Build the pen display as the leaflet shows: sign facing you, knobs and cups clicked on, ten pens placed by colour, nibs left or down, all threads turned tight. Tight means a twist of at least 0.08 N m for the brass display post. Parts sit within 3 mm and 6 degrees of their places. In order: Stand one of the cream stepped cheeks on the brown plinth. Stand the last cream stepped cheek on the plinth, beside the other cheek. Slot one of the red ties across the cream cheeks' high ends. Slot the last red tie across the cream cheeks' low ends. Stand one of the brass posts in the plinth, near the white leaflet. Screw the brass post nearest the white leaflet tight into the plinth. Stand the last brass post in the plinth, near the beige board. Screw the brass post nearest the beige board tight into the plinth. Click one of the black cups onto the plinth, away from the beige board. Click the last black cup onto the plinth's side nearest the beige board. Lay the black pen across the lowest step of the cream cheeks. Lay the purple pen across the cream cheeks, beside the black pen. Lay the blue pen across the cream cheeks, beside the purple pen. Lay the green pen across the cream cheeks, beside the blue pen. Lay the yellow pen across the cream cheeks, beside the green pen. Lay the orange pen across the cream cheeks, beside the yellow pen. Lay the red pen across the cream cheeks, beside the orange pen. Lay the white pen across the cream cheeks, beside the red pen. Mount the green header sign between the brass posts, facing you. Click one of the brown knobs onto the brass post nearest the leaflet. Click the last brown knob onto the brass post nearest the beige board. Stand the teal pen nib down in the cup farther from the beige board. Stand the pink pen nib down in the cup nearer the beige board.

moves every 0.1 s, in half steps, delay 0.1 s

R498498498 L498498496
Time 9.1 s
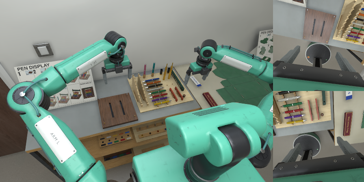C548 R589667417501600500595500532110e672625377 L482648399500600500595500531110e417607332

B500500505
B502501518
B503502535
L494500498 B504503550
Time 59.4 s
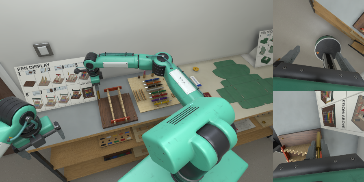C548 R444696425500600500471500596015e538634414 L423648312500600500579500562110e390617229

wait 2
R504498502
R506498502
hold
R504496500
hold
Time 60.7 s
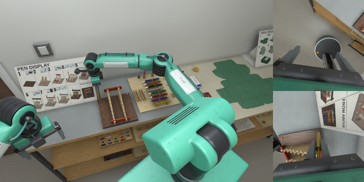C548 R445696425500600500471500596015e538634414 L423648312500600500579500562110e390617229

R502504500
R504506500
R504506500
R504508500
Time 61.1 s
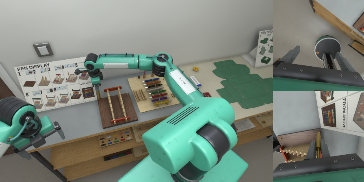C548 R445698425500600500471500596015e538635414 L423648312500600500579500562110e390617229

R502508498
R502506498
hold
R504496500
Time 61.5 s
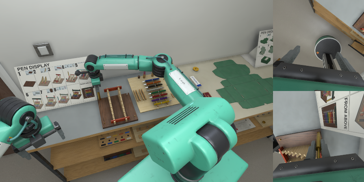C548 R445699425500600500471500596016e538636414 L423648312500600500579500562110e390617229

hold
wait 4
R504496500500544500500
R504496500500590500500
R504496500500610500500e494496496
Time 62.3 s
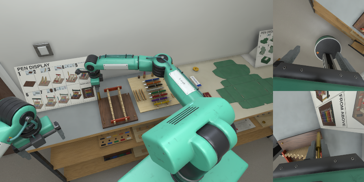C548 R445699425500600500492500600015e538636415 L423648312500600500579500562110e390617229

R504496498498610500500
R504496498498612500500e494494496
R504496498498612500500
R504496498498610500500
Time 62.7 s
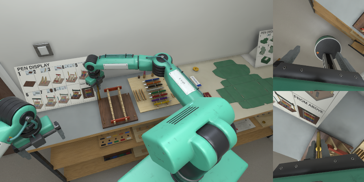C548 R445699425500600500558500581015e538635414 L423648312500600500579500562110e390617229

R504496496498610502500e496496498
R504496496498612502500
R502496496498612502500e492492496
R502496496498610502500
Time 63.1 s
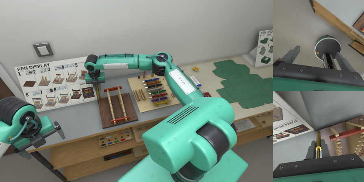C548 R445699425500600500600500504015e538633414 L423648312500600500579500562110e390617229

R502496496498610502500
R500496496498610502500e494496496
R500496496498612502500
R500496496500612502500
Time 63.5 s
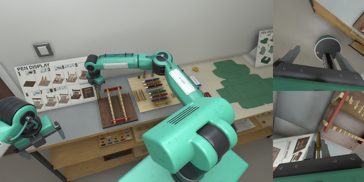C548 R445699425500600500572500431015e538632414 L423648312500600500579500562110e390617229

R500498498500604502510e494492496
R500498498500566502508
R502498498500518502500
R504498500500458500500
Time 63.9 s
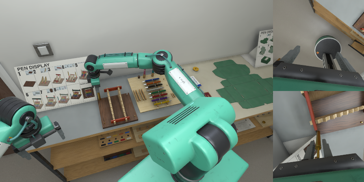C548 R445699425500600500521500402023e537630413 L423648312500600500579500562110e390617229

R504498502500412500500
R502498500500390500500e494512498
R502500500502388500500
R502498498502388500500
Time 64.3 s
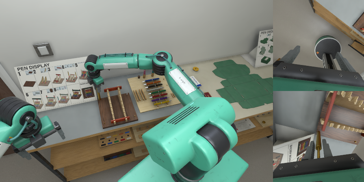C548 R445699425500600500574500432023e537632414 L423648312500600500579500562110e390617229

R504498498500386500500e500512500
R504498500500386500500
R504498500500386500500e498506498
R504500500502386500500
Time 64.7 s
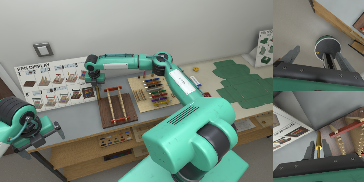C548 R445699425500600500600500509023e538633414 L423648312500600500579500562110e390617229

R502498500502388500500
R502498500500388500500e496512498
R502498500500388500500
R504498500502386500500e496504498
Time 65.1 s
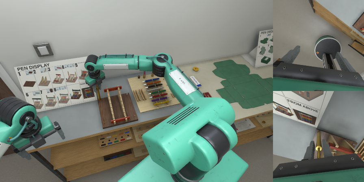C548 R445699425500600500562500579023e538635414 L423648312500600500579500562110e390617229

R504498498502386500500
R504498500502386500500
R504498500500388500500e494508498
R502498500500388500500
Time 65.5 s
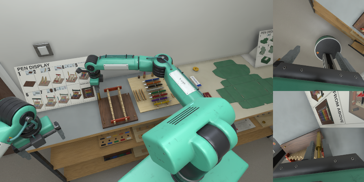C548 R445699425500600500484500599023e538636415 L423648312500600500579500562110e390617229

R502498500502386500500
R502498498502386500500e494508498
R504498500502388500500
R504498498500388500500e498504498
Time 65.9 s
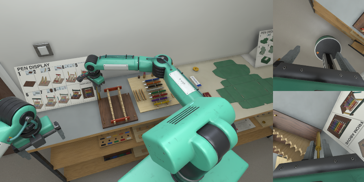C548 R445699425500600500417500556023e538637415 L423648312500600500579500562110e390617229

R504500498500386500500
R502498500502386500500e494502496
R502498500502386500500
R502496500500388500500
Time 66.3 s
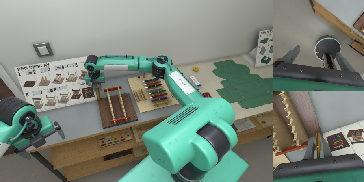C548 R445700425500600500403500477023e538638415 L423648312500600500579500562110e390617229

R504496500500386500500e496502498
R504500500500386502500
R502498500500394502500
R504500498500432500500
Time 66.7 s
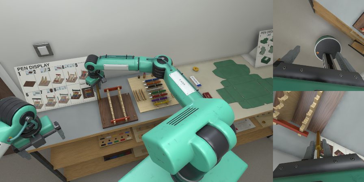C548 R445699425500600500442500418023e538638415 L423648312500600500579500562110e390618229

hold
hold
hold
R502498500500500500476
hold
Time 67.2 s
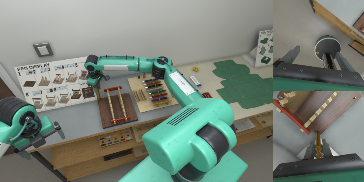C548 R445699425500600500469500405023e538640415 L423648312500600500579500562110e390618229

hold
hold
R502498500500524500500e496494496
R502498500500568500500
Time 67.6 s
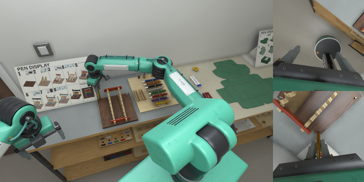C548 R445699425500600500468500405015e538640415 L423648312500600500579500562110e390618229

R502498498500602500500
R502498498500612502500e498500500
R502498498500612502500
R502498498498614500500e492496496
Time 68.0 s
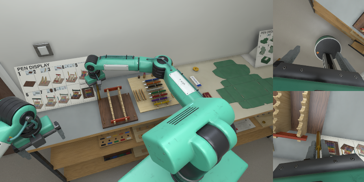C548 R445699425500600500414500449015e538639415 L423648313500600500579500562110e390617229

R502498498498614502500
R502498498498614502500
R502498498498614502500e494496498
R502498498498614502500
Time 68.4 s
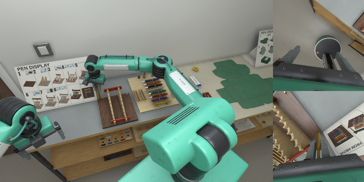C548 R445700425500600500404500529015e538638415 L423648312500600500579500562110e390617229

R502498498498612502500
R502498498498614502500e492498498
R502498500500614500500
R502498500500614500500
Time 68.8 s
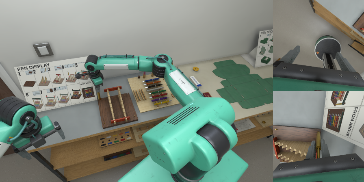C548 R445700425500600500456500590015e538636415 L423648312500600500579500562110e390617229

R502498498498614500500e496498496
R502498498498614502500
R502498498500612502500
R502498500498612500500e494496496
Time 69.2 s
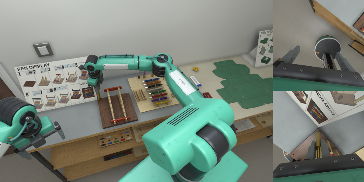C548 R445700425500600500536500593015e538635414 L423648312500600500579500562110e390618229

R502498500498614502500
R502498498500614502500
R502498500498614502500e492496498
R502498500498612502500
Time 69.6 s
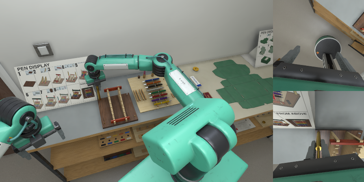C548 R445700425500600500593500537015e538634414 L423648312500600500579500562110e390618229

R502498498500614502500
R502498498498614502500e494498498
R502498500498612502500
R502498498498612502500
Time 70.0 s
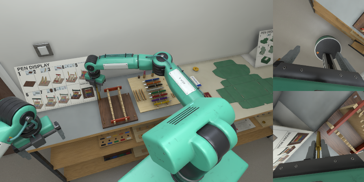C548 R445700425500600500590500457015e538633414 L423648312500600500579500562110e390617229

R502498498500612502500e492492496
R502496500500614502500
R502496500500588502510
R502496500500544502508
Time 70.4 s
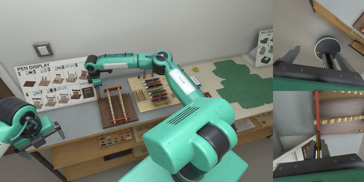C548 R445700425500600500540500408015e537631414 L423648312500600500579500562110e390617229

R502498500500512500500
R504498500500502500500
R504498500500476500500
R504498500500432500500e496504498
